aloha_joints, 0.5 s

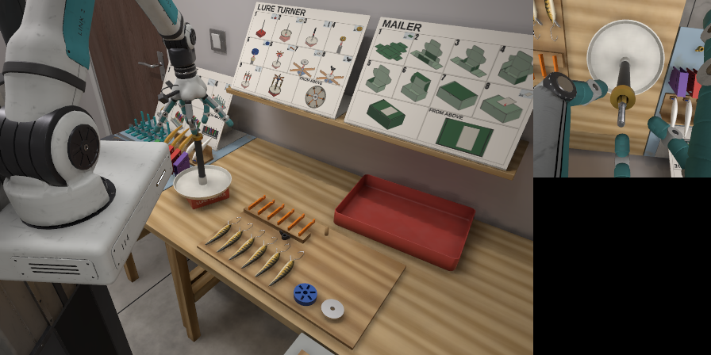R joints -83 30 104 -4 45 -11, 134 532 1084, 5 1 -100, -12 99 0, 61, tips 0 -38 147, 106 -35 134, 23 31 147, -22 31 147, -107 -35 134. Torso joints 835. Base. Camera 420 -452 1561, -6 83 -56, 100 7 -1
[-1.455, 0.525, 1.810, -0.070, 0.790, -0.188, 0.38, 0.000, -0.038, 0.147, 0.106, -0.035, 0.134, 0.023, 0.031, 0.147, -0.022, 0.031, 0.147, -0.107, -0.035, 0.134, 0.835, 0.000, 0.000, 0.000]

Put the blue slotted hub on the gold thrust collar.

[-1.361, 0.369, 1.929, -0.058, 0.830, -0.182, 0.50, 0.000, -0.047, 0.147, 0.113, -0.037, 0.129, 0.028, 0.038, 0.146, -0.027, 0.038, 0.147, -0.113, -0.037, 0.129, 0.835, 0.000, 0.000, 0.000]
